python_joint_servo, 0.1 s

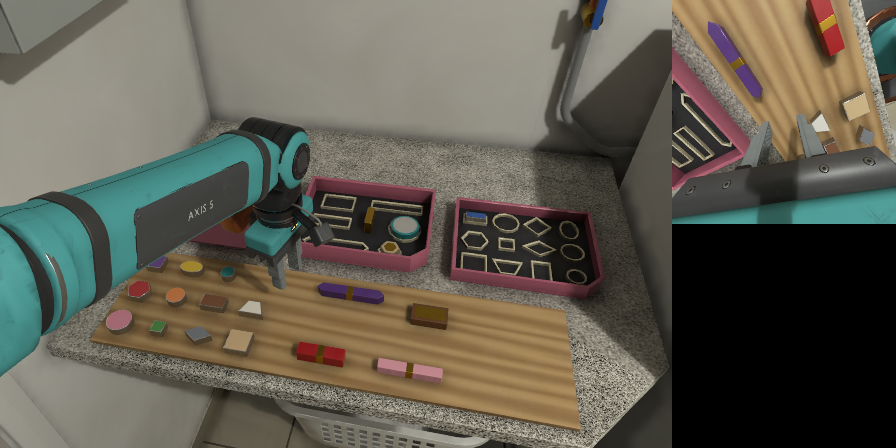R joints 17 -16 126 0 70 -84, 455 -122 70, 0 -1 -100, -92 38 -1, 35. Camera -86 -274 678, 73 10 -68, 11 -99 -2
arm.servo_j([0.298, -0.283, 2.192, -0.005, 1.225, -1.474])
arm.gripper.move(0.035)

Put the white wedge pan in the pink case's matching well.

arm.servo_j([0.216, -0.351, 2.253, 0.004, 1.240, -1.617])
